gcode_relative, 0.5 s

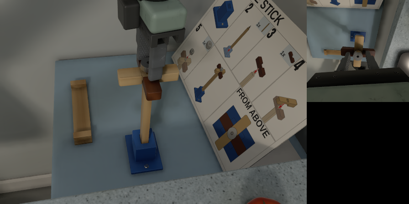R 602 134 269, 0 0 -100, 17 -99 0, 42. Camera 517 -213 574, 18 64 -75, 98 -21 6

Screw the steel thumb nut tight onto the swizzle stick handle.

G91 G1 X-0.1 Y0.0 Z0.5 A-0.1 B-0.1 C2.7 S1.7
